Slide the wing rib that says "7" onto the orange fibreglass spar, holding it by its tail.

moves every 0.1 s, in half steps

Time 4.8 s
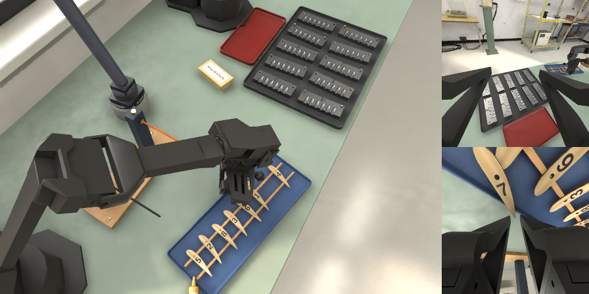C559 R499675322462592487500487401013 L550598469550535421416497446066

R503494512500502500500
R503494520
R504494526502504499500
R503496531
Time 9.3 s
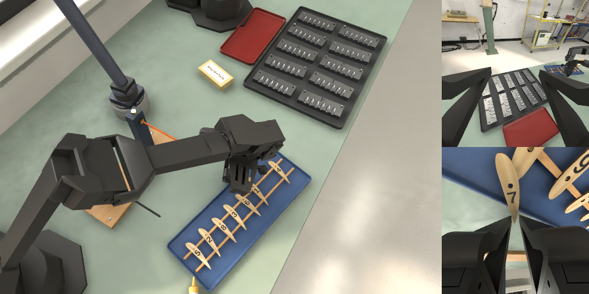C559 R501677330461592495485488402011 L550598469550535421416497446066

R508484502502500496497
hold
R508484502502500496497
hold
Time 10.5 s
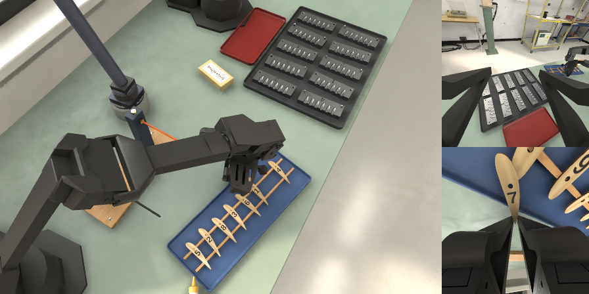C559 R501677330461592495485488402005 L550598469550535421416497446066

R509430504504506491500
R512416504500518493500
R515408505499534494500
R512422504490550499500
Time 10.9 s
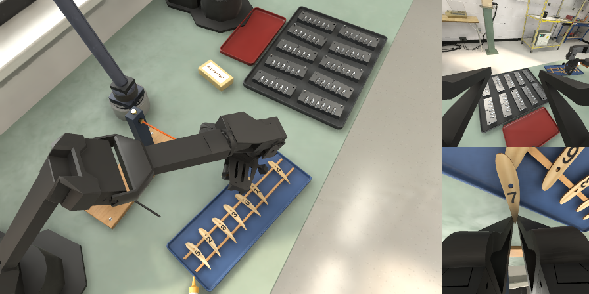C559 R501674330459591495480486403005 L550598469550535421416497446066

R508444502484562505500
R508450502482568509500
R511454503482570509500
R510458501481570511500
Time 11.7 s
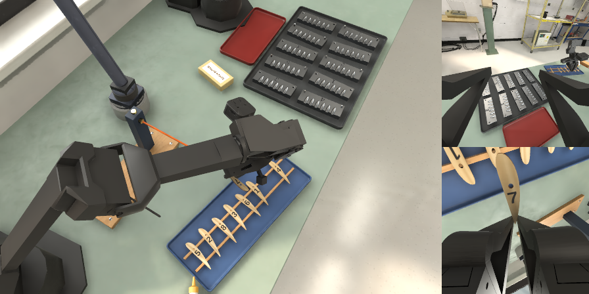C559 R502663330449586507426461445005 L550598469550535421416497446066

R508468502475568517500
R508470502474566518500
R508470502474566518500
R507470503473564521500
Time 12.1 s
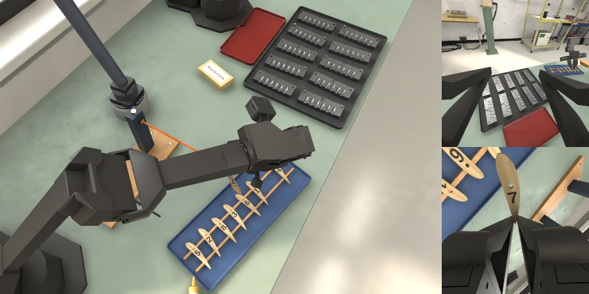C559 R502660330444581515417445488005 L550598469550535421416497446066

R508470502473564521500
R508472502472564524500
R508472502471562525500
R508474502469562526500
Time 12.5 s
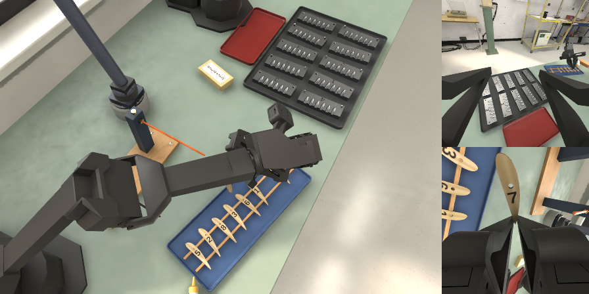C559 R503658330439576522428436527005 L550598469550535421416497446066

R507474503469560526500
R507474503470558528500
R505476501468558529500
R505476501468556531500
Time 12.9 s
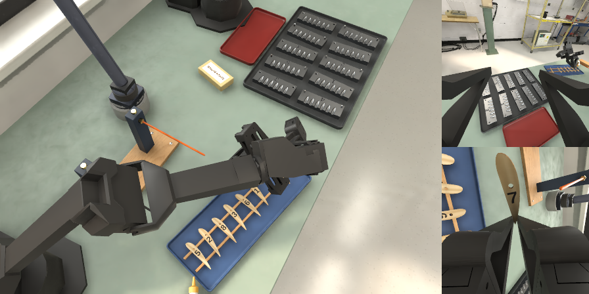C559 R503656331436571528454434560005 L550598469550535421416497446066

R505476501468556531500
R504476502466554532500
R504478502466554532500
R502480503463552536500
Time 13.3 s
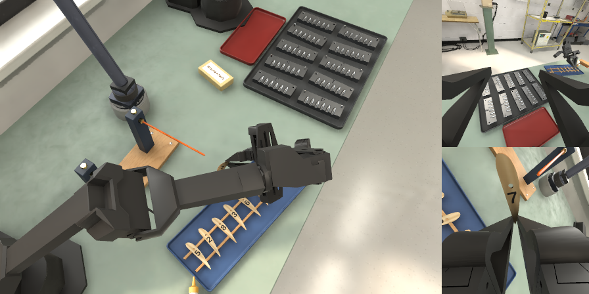C559 R503655331432565535489444582005 L550598469550535421416497446066

R499482503465550538500
R498484504463548539500
R496480505463548539500
R495466508462548535500
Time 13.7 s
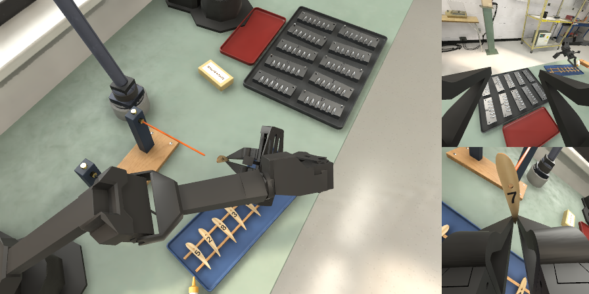C559 R503654332430559540519462590005 L550598469550535421416497446066

R494452509465546531500
R494450509468542529500
R492450510474536523500
R492452510481526514500
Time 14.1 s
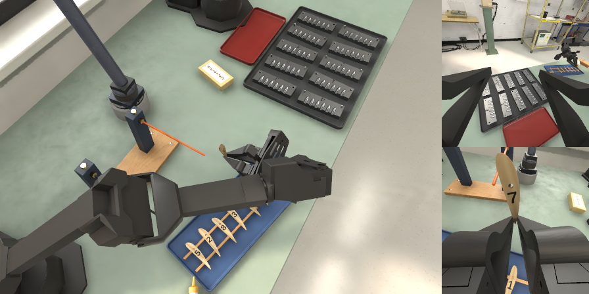C559 R502653333428553545547490588005 L550598469550535421416497446066

R493456511488518507500
hold
R497458507500504496500
hold
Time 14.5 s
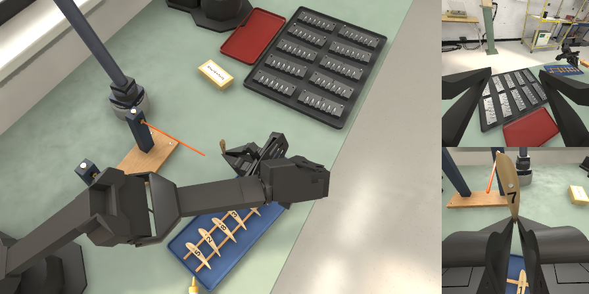C559 R501652334427550547556502583005 L550598469550535421416497446066

hold
R495460496
R490466487503500489500
R483470480
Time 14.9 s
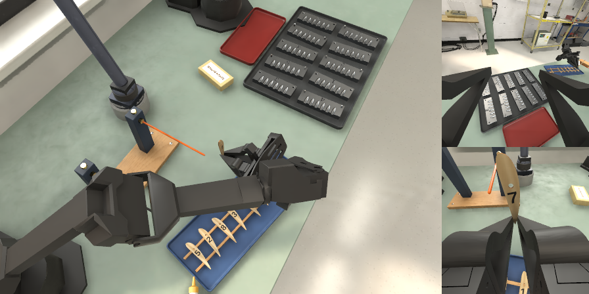C559 R500653333427550547555503583005 L550598469550535421416497446066

R480474475
R477478477
R474480481
R475480490503500489500
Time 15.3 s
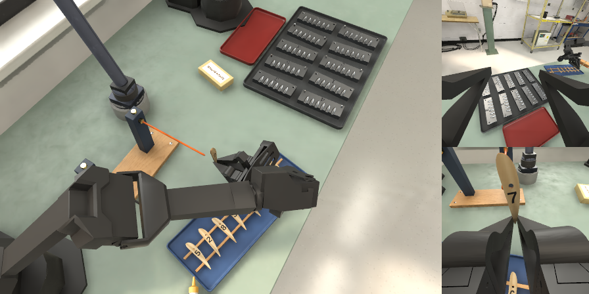C559 R496655330428551547555502583005 L550598469550535421416497446066

R479476496
R485474502
R490472503
hold
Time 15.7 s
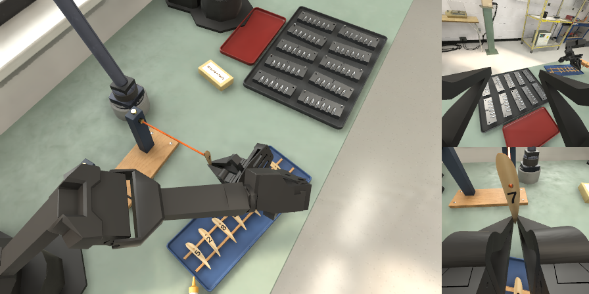C559 R493657329428551547555502583005 L550598469550535421416497446066

R498466504
hold
hold
R499468505
R498470504
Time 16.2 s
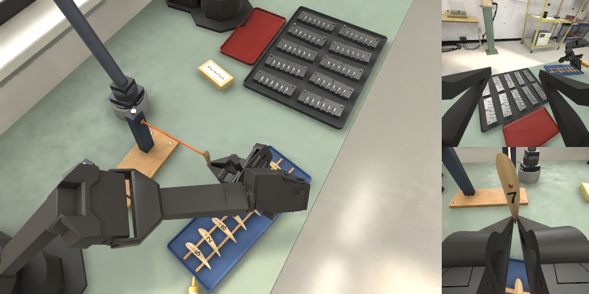C559 R493657329428551547555502583005 L550598469550535421416497446066

R496470505
R499470505
R499468505
hold
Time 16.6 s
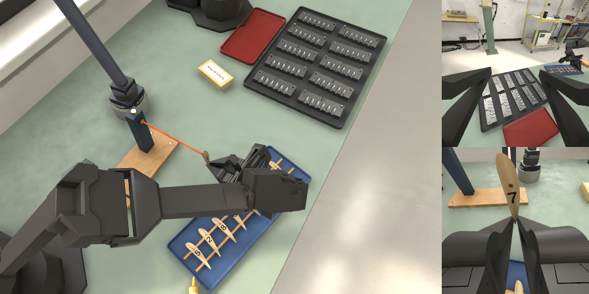C559 R492657330428551547556502583005 L550598469550535421416497446066

R500468504
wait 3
R499468503
R498468504
R497468507
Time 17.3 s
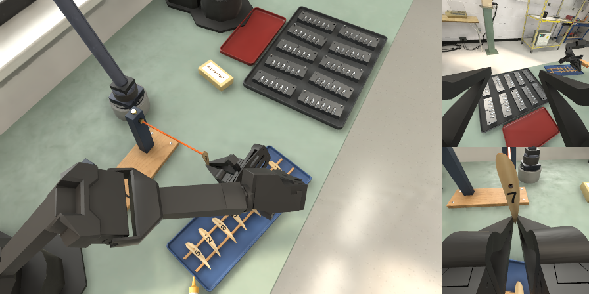C559 R492658330428551547556502583005 L550598469550535421416497446066

R495466508
R495466508
R495466508
R495466508
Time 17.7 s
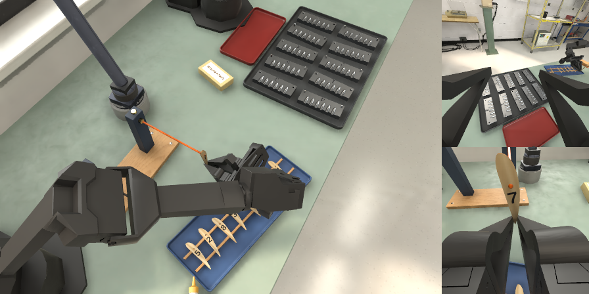C559 R491658330428551547555502583005 L550598469550535421416497446066

hold
hold
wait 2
R498466501501498490500
R497468499
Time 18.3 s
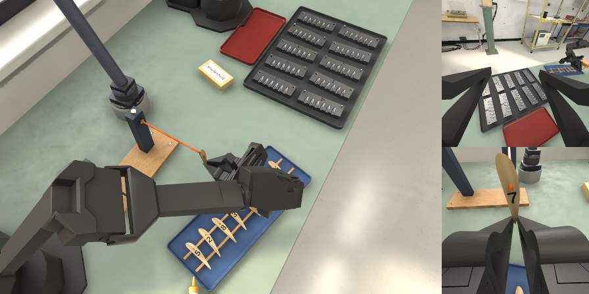C559 R490658331428551547555502583005 L550598469550535421416497446066

R495468496498496489500
R494468494
R494468494
R493468497
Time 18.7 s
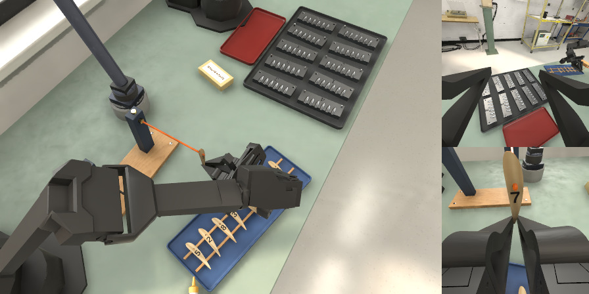C559 R490658330428552545555504584005 L550598469550535421416497446066

R494468501505500492500
R491466505508500493500
R489468509509500492500
R489468509
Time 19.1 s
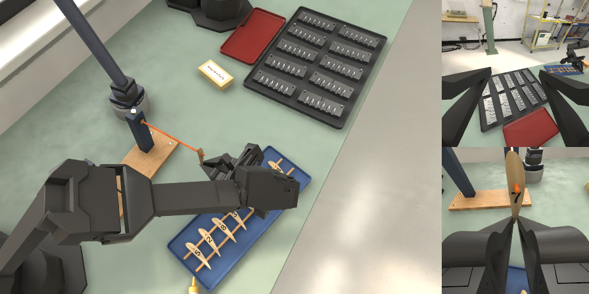C559 R488658330428551546556504583005 L550598469550535421416497446066

R487468510
R489468509507498489500
R491468508
hold
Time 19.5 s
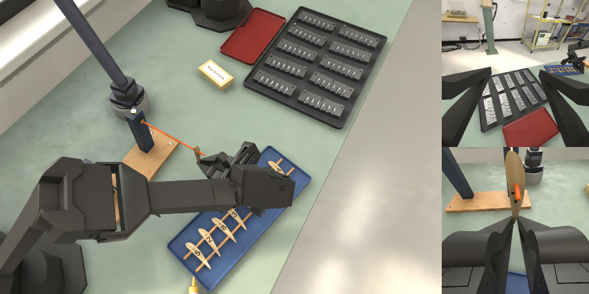C559 R487658331428551547556502583005 L550598469550535421416497446066

R495468503
hold
hold
hold
R498466504
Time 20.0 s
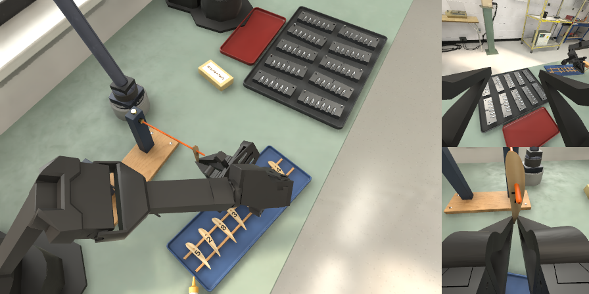C559 R486658332428551547556502583005 L550598469550535421416497446066

R494466506
R491466508
R487466510
R486466511
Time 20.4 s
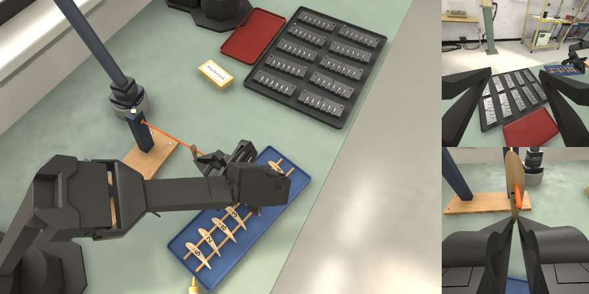C559 R485658332428551547556502583005 L550598469550535421416497446066

R486466511
R484466512
R484466512
R486466511
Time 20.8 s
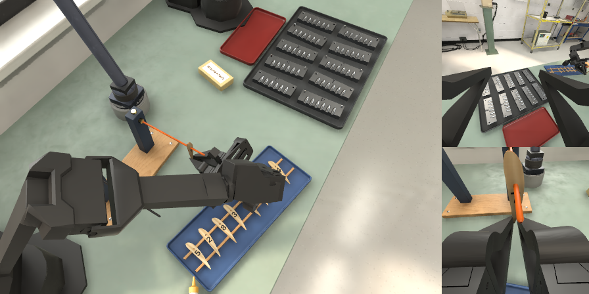C559 R483658334428551547556502583005 L550598469550535421416497446066

R486466511
R489466509
R491466508
hold
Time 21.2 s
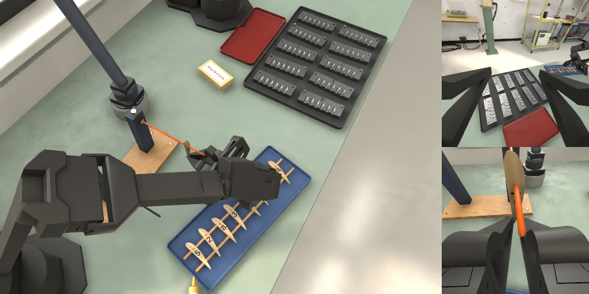C559 R481658335428551547556502583005 L550598469550535421416497446066

hold
hold
hold
R498466504506498491522
hold
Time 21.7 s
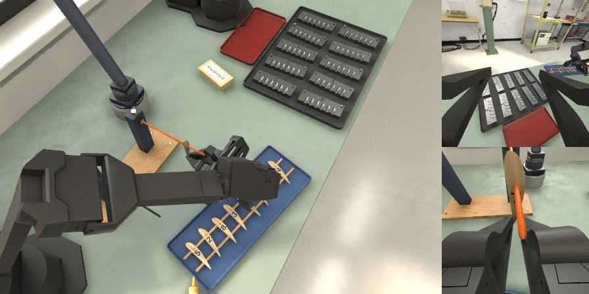C559 R481658335428551547556502583010 L550598469550535421416497446066

hold
hold
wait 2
R504476500503500493500
R515488493499500498500
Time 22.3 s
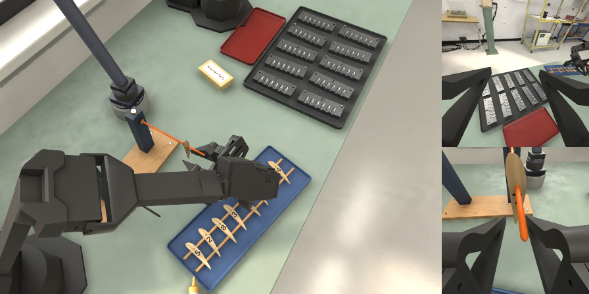C559 R481658335428551547555502583027 L550598469550535421416497446066

R530494484497502499500
R547496474498502501500
R563496464497502495500
R573490458492502486500
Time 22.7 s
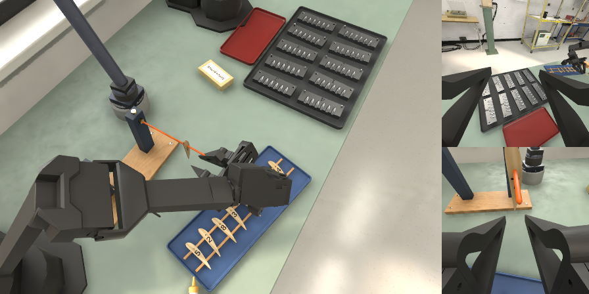C559 R487659331428552546556503583027 L550598469550535421416497446066

R574474460487502471500
R568452466482502459500
R556452473482500459500
R546466479486500469500
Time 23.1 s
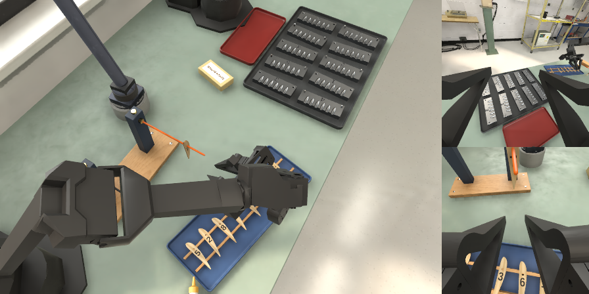C559 R495658326435564541556504582027 L550598469550535421416497446066

R535472484492502479500
R523476491
R516478495
hold
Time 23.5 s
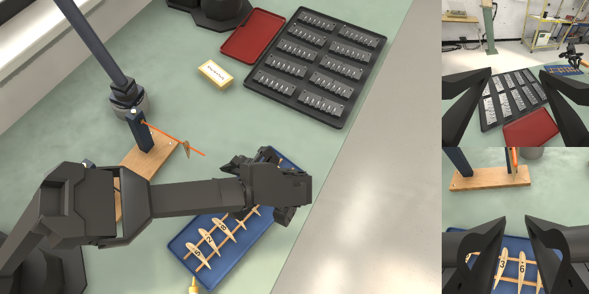C559 R498658324439569538557505582027 L550598469550535421416497446066

hold
hold
hold
hold
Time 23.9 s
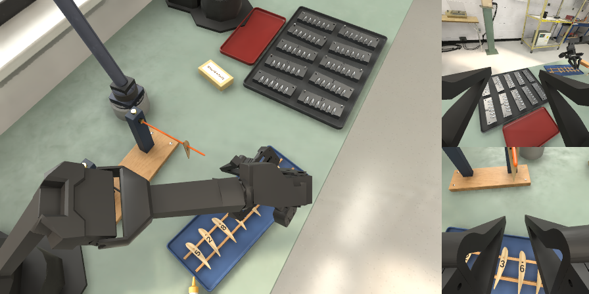C559 R498658324439569538557505582027 L550598469550535421416497446066

hold
hold
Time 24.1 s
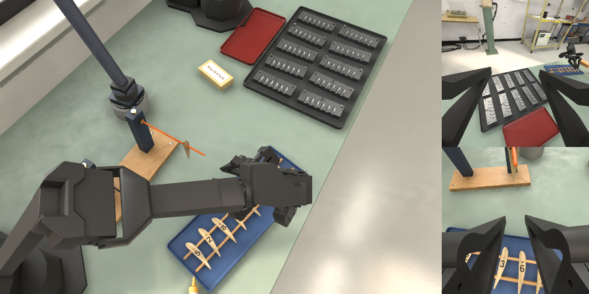C559 R498658324439569538557505582027 L550598469550535421416497446066

hold
hold
hold
hold
hold
hold
hold
hold
hold
hold
L502496499501500497500
done
